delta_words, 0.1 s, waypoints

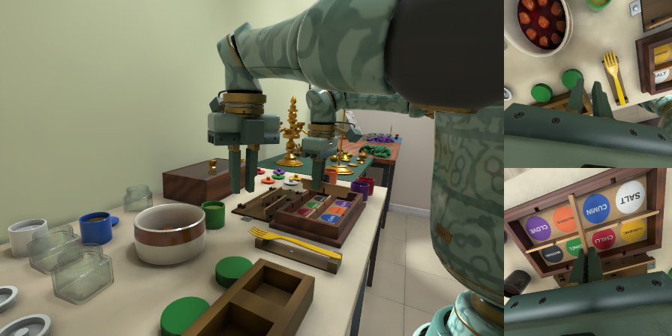R 172 184 634, 0 100 0, -60 0 -80, 4. L -12 130 429, 0 100 0, 91 0 41, 15. Base. Camera 265, 1 22 97, 100 -3 0

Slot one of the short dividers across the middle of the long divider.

R right 2 down 14 near 4 ccw 4 close 4 L down 1 B500500500
